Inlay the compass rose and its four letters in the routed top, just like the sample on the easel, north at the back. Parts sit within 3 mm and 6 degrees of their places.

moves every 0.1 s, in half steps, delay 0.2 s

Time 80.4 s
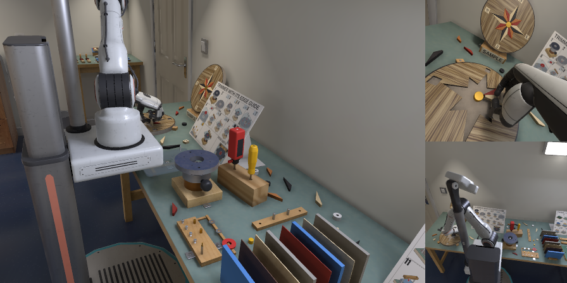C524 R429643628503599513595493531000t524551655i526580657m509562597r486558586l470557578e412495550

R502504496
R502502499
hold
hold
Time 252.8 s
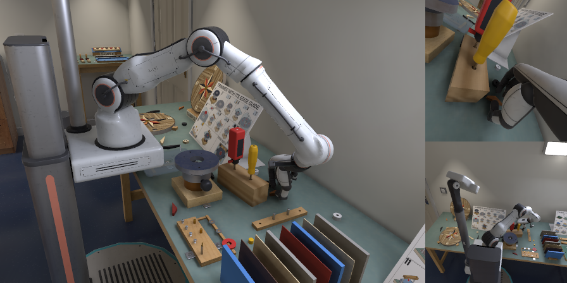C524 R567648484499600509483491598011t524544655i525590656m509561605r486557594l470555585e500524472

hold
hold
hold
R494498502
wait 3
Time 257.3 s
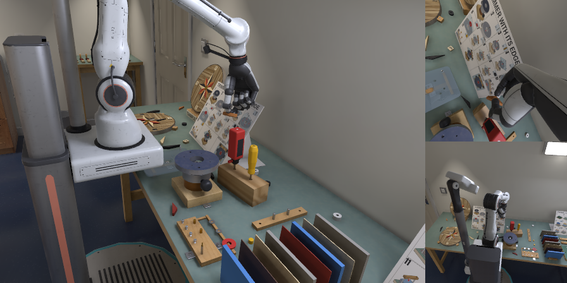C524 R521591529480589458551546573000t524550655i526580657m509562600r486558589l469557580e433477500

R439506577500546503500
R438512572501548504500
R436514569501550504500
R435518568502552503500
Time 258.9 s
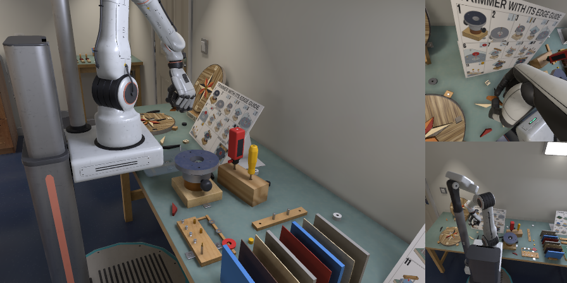C524 R461610590458589516578545456000t524550655i526580657m509562600r486558589l469557580e431477509

R426538562490556490500
R429534562489556491500
R428534565484558491500
R431534565483560493500
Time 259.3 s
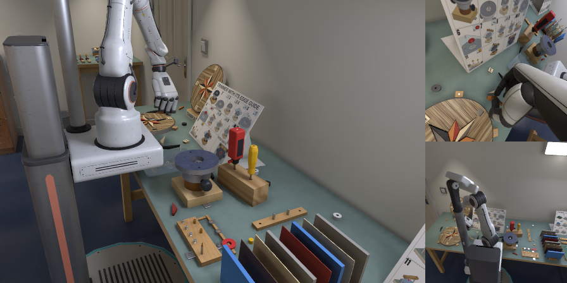C524 R446619604475594524557534425000t524550655i526580657m509562600r486558589l469557580e430482528

R434534566481560494500
R435532565481558497500
R438532565482558498500
R438534565480558499500
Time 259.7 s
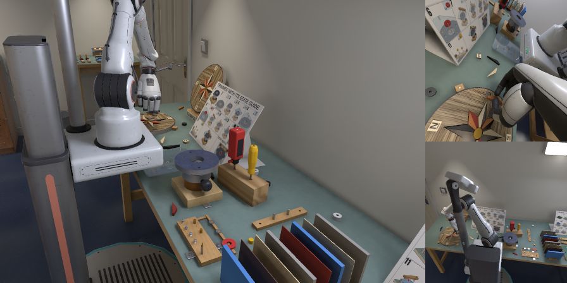C524 R432626618492598517520518404000t524550655i526580657m509562600r486558589l469557580e426494552

R440532561480554502500
R446530555483546504500
R454526547486538505500
R462522536489530505500
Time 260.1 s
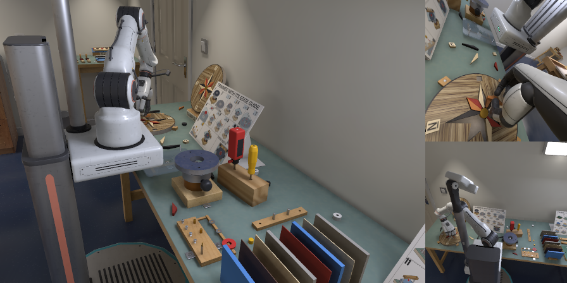C524 R418633630499600501480501402000t524550655i526580657m509562600r486558589l469557580e424515571

R471518528493524505500
R481514518498516504500
R491508511501510504500
R496502505
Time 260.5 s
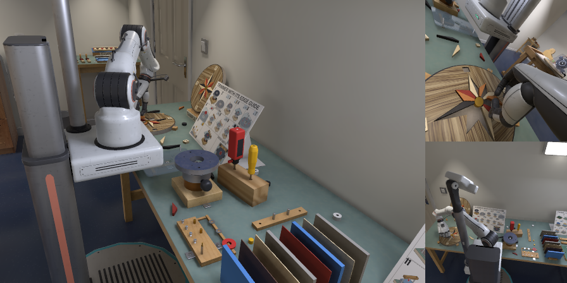C524 R410638637497600492459491409000t524550655i526580657m509562600r486558589l469557580e424532580

hold
hold
hold
hold
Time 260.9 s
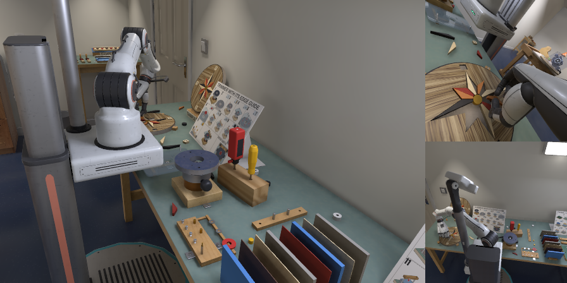C524 R409639638495600492457491410000t524550655i526580657m509562600r486558589l469557580e424535581

hold
R503500498
hold
R502498496
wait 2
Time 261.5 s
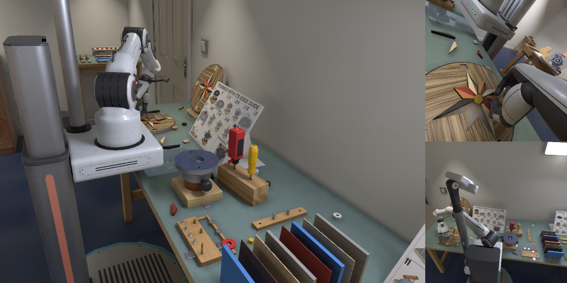C524 R409639638495600493457491410000t524550655i526580657m509562600r486558589l469557580e425534581

hold
R500504497500500497500
R503508498
R503510498
R502508499
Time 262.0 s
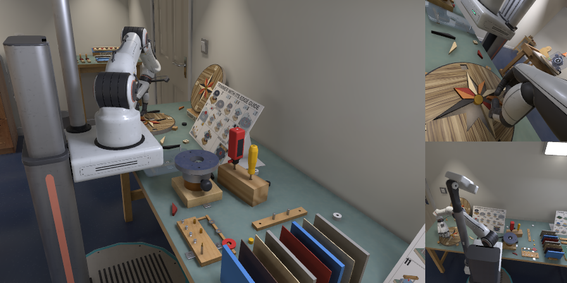C524 R410640638496600493457492410000t524550655i526580657m509562600r486558589l469557580e425534581

R500508497
R502504499502500499500
R503500500
R504498502
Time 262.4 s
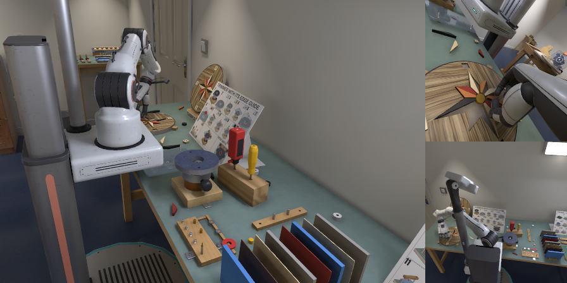C524 R410642638496600493457492410000t524550655i526580657m509562600r486558589l469557580e425536582

hold
R502502499
R500504500
R499504498
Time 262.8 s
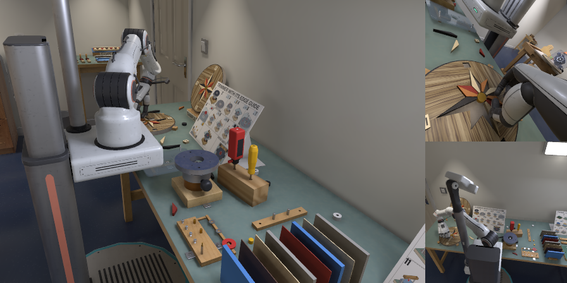C524 R411642639497600493457492410000t524550655i526580657m509562600r486558589l469557580e425536582

hold
hold
R499498498
hold
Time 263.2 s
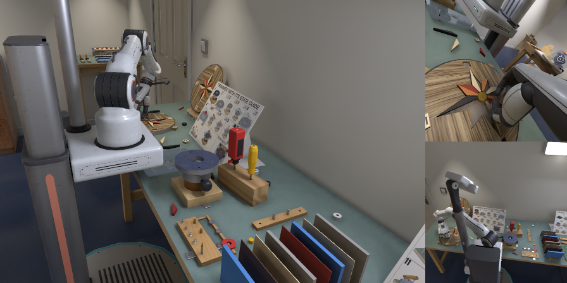C524 R411643639497600493457493410000t524550655i526580657m509562600r486558589l469557580e425537582

hold
R500498497500502500500t500501500m500500499r500500499
Ri500499500m500500499
Rt500499500i500501500m500500501r500500501
Ri500502500m500500501r500500501
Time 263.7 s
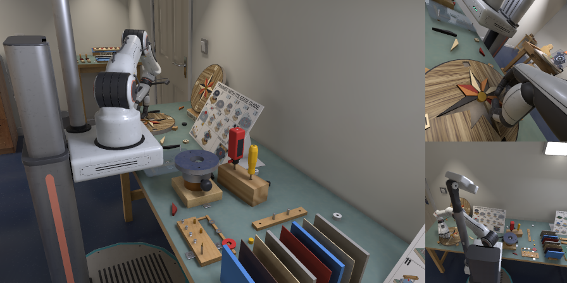C524 R410643639497600493456492410000t524549655i526580657m509562599r486558588l469557580e425537582

R500498497500498500500t500498500i500503500
Rt500493500i499508500m500500502r500500502l500499502
R499494498t501494499i499508499m499500503r500500503l500500502
R499486498t500497499m499500503l500500502
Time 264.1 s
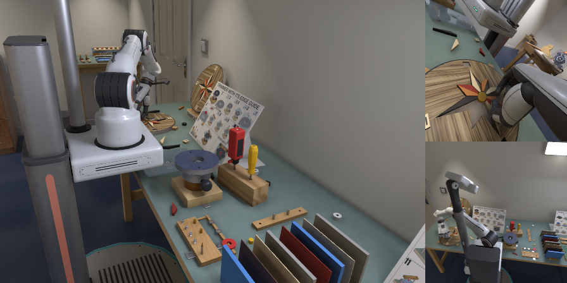C524 R410643639497600493457492410003t524548655i526583657m509562600r486558589l469557580e425537582

R500470497m500500503r500499502l501500502
R504454495r500499502
R509438491500502500500
R514426485l500499501
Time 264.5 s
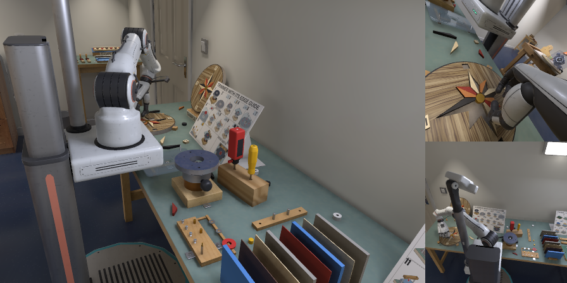C524 R410639639497600493457493410011t524543654i525590656m509561604r486557593l470556583e425535581

R523414474499504498500
R534404461497506500500
R547406448498506501500
R557410435497508500500
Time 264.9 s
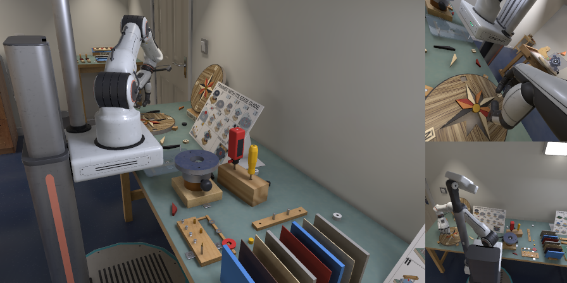C524 R414622635497600494455493411011t524543654i525590656m509561605r486557594l470555584e426523576

R568418426497510500500
R573426420497510500500
R577436414496510501500
R578448413494510499500
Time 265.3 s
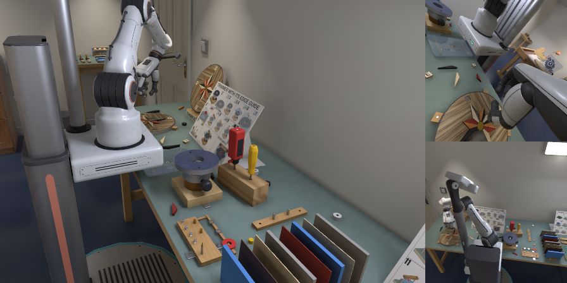C524 R428604621496600495449494414011t524543654i525590656m509561605r486557594l470555585e432505563

R582458411494510499500
R584464407496512498500
R585472406496512498500
R585478406494512499500
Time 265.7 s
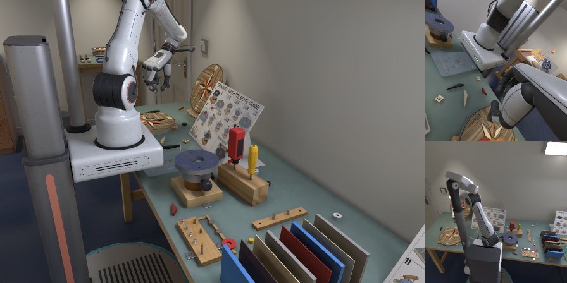C524 R445593603495600495443493418011t524543654i525590656m509561605r486557594l470555585e438492546

R588486402494512499500
R588492402497512500500
R587496405497512500500
R587498405496512498500
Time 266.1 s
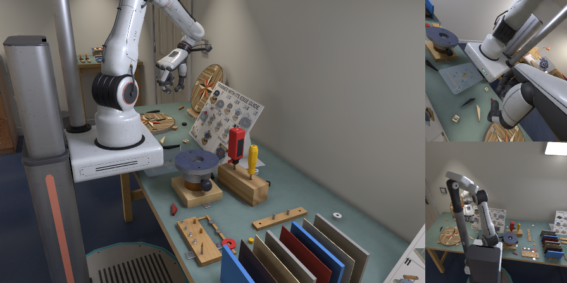C524 R463589583494600496436493424011t524543654i525590656m509561605r486557594l470555585e442485532

R587502405496510498500
R586502403496510498500
R588500402496512498500
R589498404497512500500
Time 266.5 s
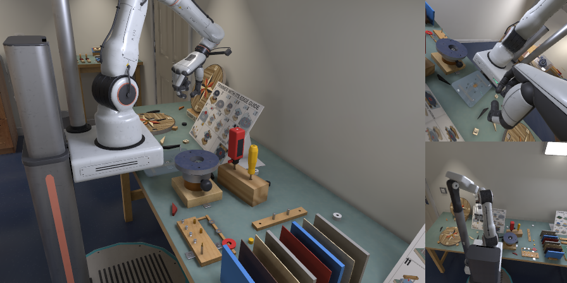C524 R482589563493600496430493429011t524543654i525590656m509561605r486557594l470555585e446482523

R589500404497512500500
R589502404496512498500
R589500404496510498500
R588500402496510498500
